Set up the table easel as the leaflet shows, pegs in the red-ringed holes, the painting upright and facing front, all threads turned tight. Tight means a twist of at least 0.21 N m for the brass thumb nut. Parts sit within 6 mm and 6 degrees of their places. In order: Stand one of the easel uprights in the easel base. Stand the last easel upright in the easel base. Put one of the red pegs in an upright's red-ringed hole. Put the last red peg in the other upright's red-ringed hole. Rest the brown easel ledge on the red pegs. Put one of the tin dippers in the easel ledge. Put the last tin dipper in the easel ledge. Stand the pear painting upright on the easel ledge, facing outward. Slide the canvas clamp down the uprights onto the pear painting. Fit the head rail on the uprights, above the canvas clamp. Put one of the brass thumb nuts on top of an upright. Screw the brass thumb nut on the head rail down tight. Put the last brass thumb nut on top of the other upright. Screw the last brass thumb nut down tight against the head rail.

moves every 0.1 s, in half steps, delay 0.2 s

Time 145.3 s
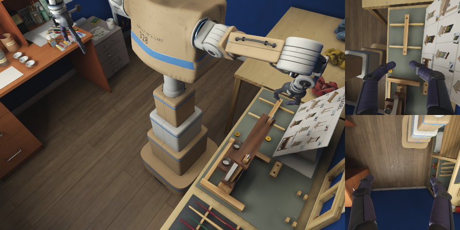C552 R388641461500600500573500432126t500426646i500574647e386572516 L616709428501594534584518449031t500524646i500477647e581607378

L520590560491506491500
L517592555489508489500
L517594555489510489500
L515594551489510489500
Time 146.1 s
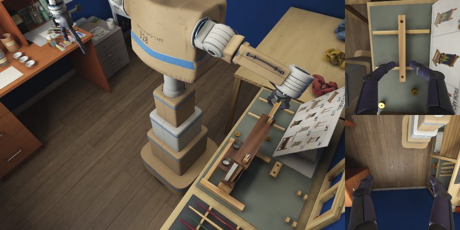C552 R388642461500600500573500432126t500426646i500574647e386572515 L625750452513597522581502441031t500524646i500477647e596650399

L502516504
hold
L500498500
hold
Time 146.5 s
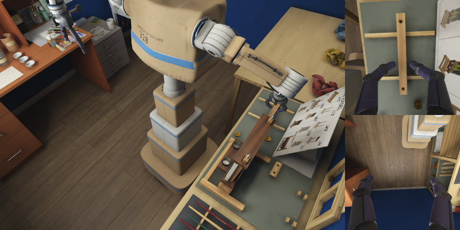C552 R388641461500600500573500432126t500426646i500574647e386572515 L626757454515597521580500440031t500524646i500477647e596654402

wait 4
L500498500
hold
hold
hold
L501516508
L503532512
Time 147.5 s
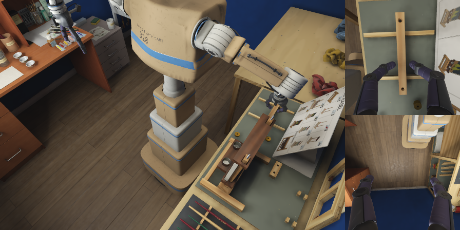C552 R388642461500600500573500432126t500426646i500574647e386572515 L626757454515597521580500440031t500524646i500477647e596654402

L503538514
L505534510498502498500
L505528508
L503522508t500495500i500505500
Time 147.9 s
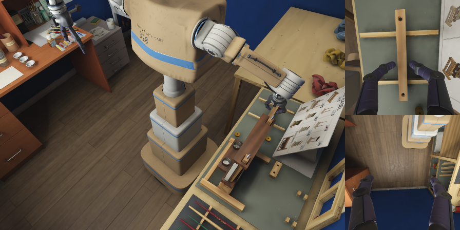C552 R388642461500600500573500432126t500426646i500574647e386572515 L627763455515597521580500440031t500524646i500477647e596659406

L501512506500500500500
Lt500495500i500505500
L500498502t500495500i500505500
Lt500499500i500502500
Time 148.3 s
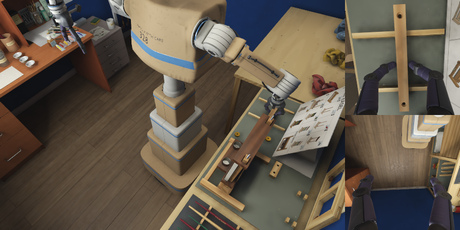C552 R388642461500600500573500432126t500426646i500574647e386572515 L628767456516597520579500439023t500520646i500480647e595661408

Lt500487495i500519492
Lt500476487i500536480
Lt500468481i500544470
hold
L498494502i500544471
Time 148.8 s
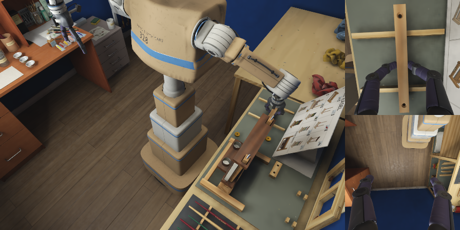C552 R388642461500600500573500432126t500426646i500574647e386572515 L628767456516597520579500439017t500516645i500483646e595661408

L498478502t500470483
L500456500
L498438484500498502500
L493428469500498504500
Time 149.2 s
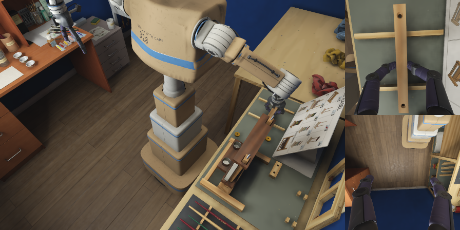C552 R388642461500600500573500432126t500426646i500574647e386572515 L628765456516597520579500439017t500516645i500482646e596661408

L487420449501498508500
L486414435501498510500
L483412429503496510500
L483414429503496510500
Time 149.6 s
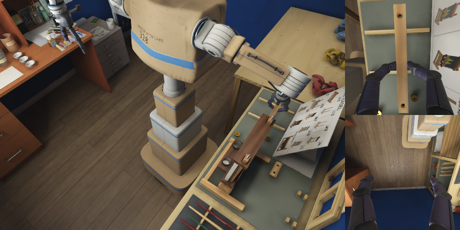C552 R388642461500600500573500432126t500426646i500574647e386572515 L626748446512597521580503440017t500516645i500482646e596645395

L483414429501496512500
L483414429501496512500
L485414429501496510500
L485412429501496510500
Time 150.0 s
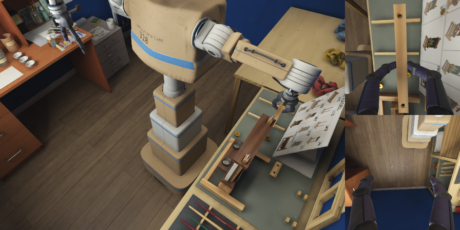C552 R388642461500600500573500432126t500426646i500574647e386572515 L622733433506597522581509442017t500516645i500482646e593631386

L483414431501496512500
L483414431503496512500
L483414427503498510500
L481418428501498508500e453430489
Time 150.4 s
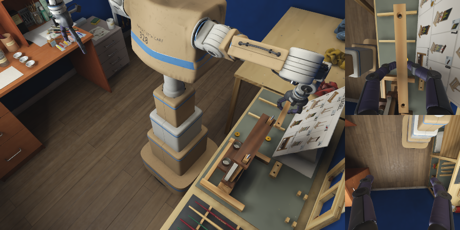C552 R388642461500600500573500432126t500426646i500574647e386572515 L618713416497597524582516445017t500516645i500482646e582610378

L475420426501500508500
L468420425503504506500i500545470
L460426424504508502500
L454434424502508500500
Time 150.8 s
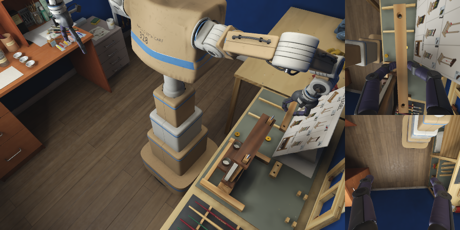C552 R388642461500600500573500432126t500426646i500574647e386572516 L614699403493597525581520445017t500516645i500482646e574600376

L448438423502512500500
L444444423502514498500
L440448424504516496500
L436448424503516494500
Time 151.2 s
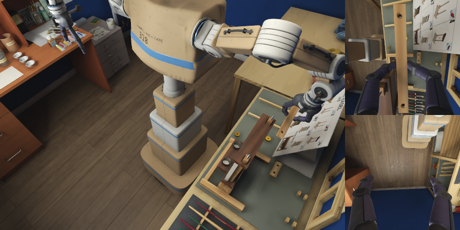C552 R388642461500600500573500432126t500426646i500574647e386572516 L603684384497596528576520439017t500516645i500482646e555587373

L433448428501514494500
L425448433499508494500
L417450450499498494500
L412454465497488494500
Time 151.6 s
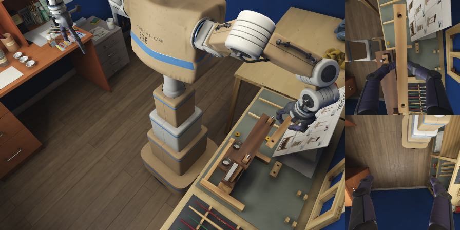C552 R388642461500600500573500432126t500426646i500574647e386572516 L589674368505595529571517432017t500516645i500482646e538582374

L415474476495484494500
L430500487496486496500
L457518496498492498500e480498504
L484522502498496500500
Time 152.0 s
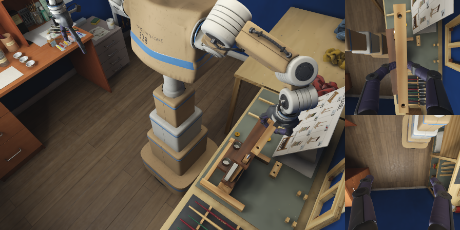C552 R388642461500600500573500432126t500426646i500574647e386572516 L574669362507596528577513437017t500516645i500482646e528577378

L498514504
hold
hold
L498496504
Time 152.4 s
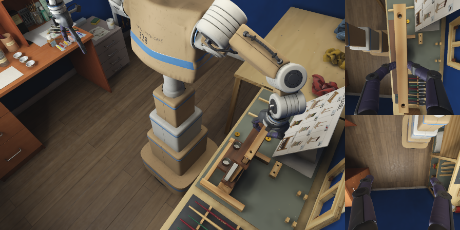C552 R388641461500600500573500432126t500426646i500574647e386572516 L570673362506596528579512440017t500516645i500482646e526578378

hold
hold
hold
L502504502502500504500
L502510502505498506500
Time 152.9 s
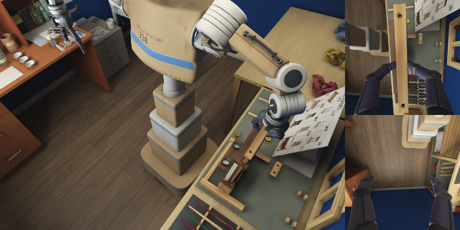C552 R388642461500600500573500432126t500426646i500574647e386572516 L570673362506596527579512439017t500516645i500482646e526578378

L500512504505498506500
L498512504
L499512506
L499514506
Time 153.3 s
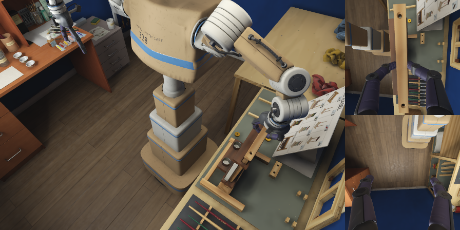C552 R388641461500600500573500432126t500426646i500574647e386572516 L570675362503595530579516441017t500516645i500482646e529579376

L498516504
L498516504t500471484i500545469
L498516504
L499516506
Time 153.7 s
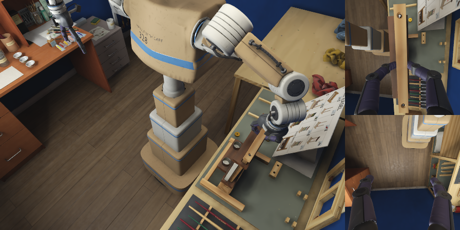C552 R388642461500600500573500432126t500426646i500574647e386572516 L570679362503595530579516441017t500516645i500482646e529581375

L499510506
hold
hold
hold
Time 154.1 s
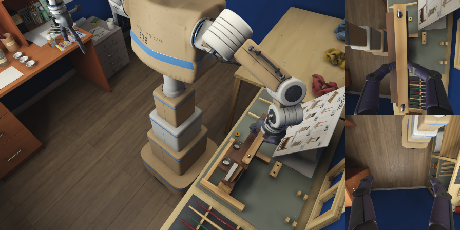C552 R388641461500600500573500432126t500426646i500574647e386572516 L569682362503595530579516441017t500516645i500482646e529583374

hold
Lt500484493i500526488
Lt500501500i500501500
Lt500502500i500498500
Lt500504500i500496500
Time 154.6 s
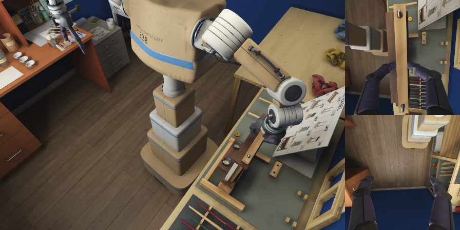C552 R388642461500600500573500432126t500426646i500574647e386572516 L569682362503595530579516441018t500517645i500482646e529583374

Lt500505500i500495500
L500494502t500506501i500495500
L502480502i500497500
L502464502
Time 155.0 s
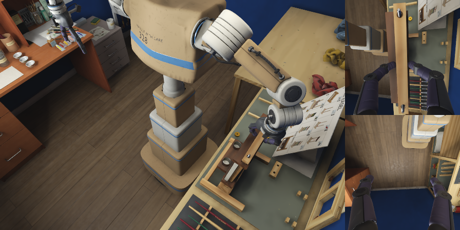C552 R388642461500600500573500432126t500426646i500574647e386572516 L569682362503595530579516441027t500521645i500478646e529583374

L504454502
L504450500
L504454500
L504464502
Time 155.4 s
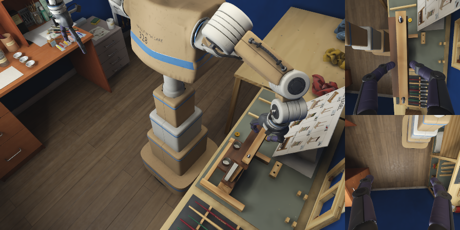C552 R388642461500600500573500432126t500426646i500574647e386572516 L570675362503595530579516441032t500525646i500476646e529580376

L502478502
hold
R500498504
hold
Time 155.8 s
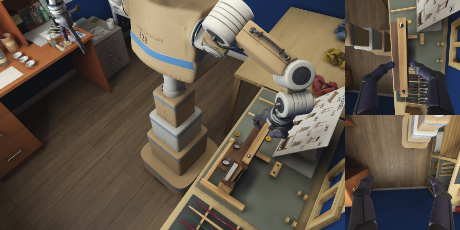C552 R388642461500600500573500432126t500426646i500574647e386572516 L571670361503595530579516441032t500525646i500476646e529576379

hold
hold
L501498506
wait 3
L483496508502490496500t500502500i500499500
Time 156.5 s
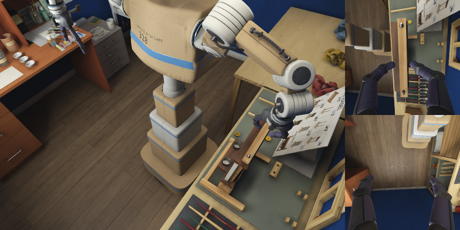C552 R388641461500600500573500432126t500426646i500574647e386572516 L571670362503595530579516441032t500525646i500476646e529577379

L465496514505478491500
L456500524507470487500
L459504532509464487500
L468508545509462489500
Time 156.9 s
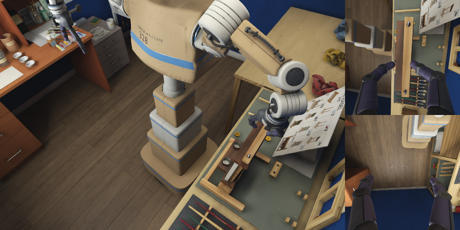C552 R388641461500600500573500432126t500426646i500574647e386572516 L565670364504594533586513451035t500526646i500475646e525576380

L479514554511462491500
L493520567511460493500
L506526578510460495500
L521532590510462499500e531508487
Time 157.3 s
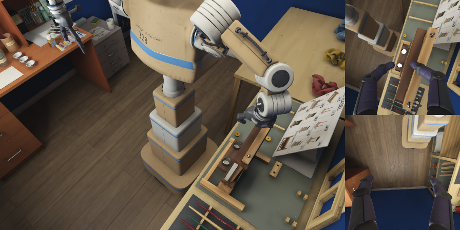C552 R388641461500600500573500432126t500426646i500574647e386572516 L560673374501591541597509478035t500526646i500475646e523576381

L532536597510462499500e546516477
L540540601510462501500e559524470
L542544600510462501500e573532467
L539548589508462499500e582538472
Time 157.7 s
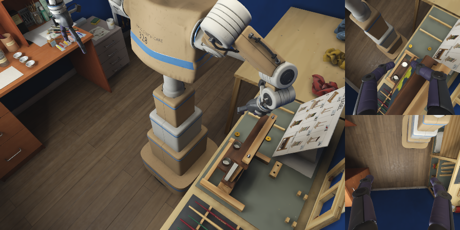C552 R388641461500600500573500432126t500426646i500574647e386572516 L566681394489588545599509507035t500526646i500475646e532579377

L534552583506460497500e590542477
L527554570504462496500e589544485
L522554556501462494500
L516558545501460492500
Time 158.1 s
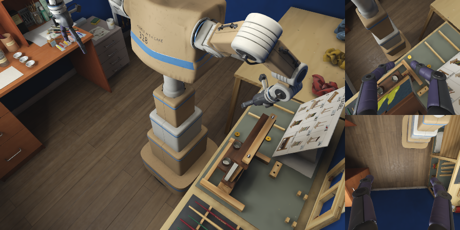C552 R388641461500600500573500432126t500426646i500574647e386572516 L572692410476586545594508534035t500526646i500475646e551587372

L511556533499460490500
L506558523497460488500
L504560518497460488500
L503560514497462490500
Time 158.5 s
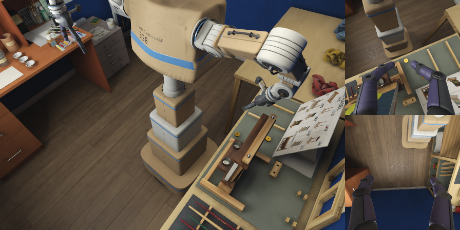C552 R388641461500600500573500432126t500426646i500574647e386572516 L575703416470588538582503557035t500526646i500475646e563595372

L503558512495462488500
L501560512495460488500
L501558512495462488500
L501558514497462488500
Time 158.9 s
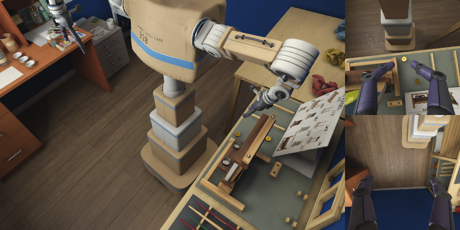C552 R388641461500600500573500432126t500426646i500574647e386572516 L575718419468591526561499579035t500526646i500475646e578608375

L501560514497460488500
L501560512495460488500
L501558512495462488500
L501558514495462488500
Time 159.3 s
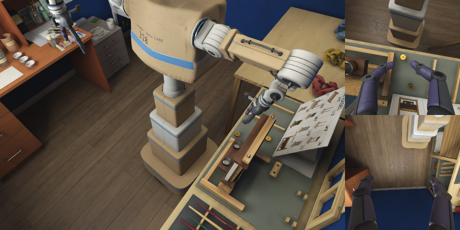C552 R388641461500600500573500432126t500426646i500574647e386572516 L575729420469593516539497592035t500526646i500475646e585617379

L499560514497460488500
L499560514497460488500
L501558512495462488500
L499560510495464490500
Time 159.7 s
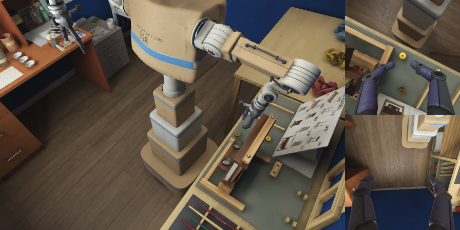C552 R388641461500600500573500432126t500426646i500574647e386572515 L576744422474596505508497600035t500526646i500475646e592633386

L497562510497468490500
L495552509497480494500
L494536503
L496516500
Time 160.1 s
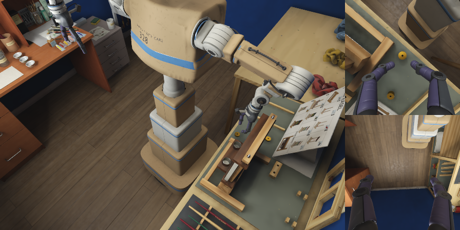C552 R388641461500600500573500432126t500426646i500574647e386572515 L576755424479598498488499599035t500526646i500475646e594643391

L498504502
L500498502500500498500
hold
hold
